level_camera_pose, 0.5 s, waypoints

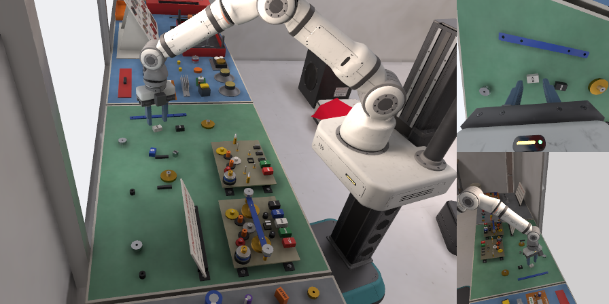R -162 686 981, 1 100 0, 86 -1 52, 41. Base. Camera 730, 7 63 77, 99 -10 0
R460672495501600500586499552041 B500500500

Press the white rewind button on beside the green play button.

R459672495501600500585499553041
